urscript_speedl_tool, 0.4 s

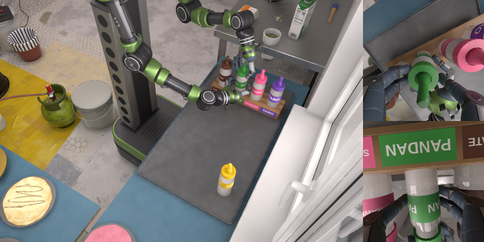R 275 1038 1020, 51 21 83, -85 0 52, 48, tips 0 -33 145, 12 32 146, -12 32 146. L 276 967 1025, 0 100 0, 45 0 -89, 48, tips 0 33 145, 12 -31 146, -12 -31 146. Base. Camera 1137, -1 79 61, 100 1 0

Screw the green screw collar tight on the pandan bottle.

speedl(in_tool([0.000, 0.000, 0.000, 0.00, 0.00, 0.00]), a=5) # right
rq_move(188) # right
set_thumb([0.000, 0.000, 0.000]) # right
set_index([0.000, 0.000, 0.000]) # right
set_middle([0.000, 0.000, 0.000]) # right
speedl(in_tool([0.001, 0.002, 0.004, 0.00, -0.01, 0.68]), a=5) # left
rq_move(175) # left
set_thumb([0.000, -0.018, -0.002]) # left
set_index([0.000, 0.012, -0.002]) # left
set_middle([0.000, 0.011, -0.002]) # left
set_base([0.000, 0.000, 0.000])
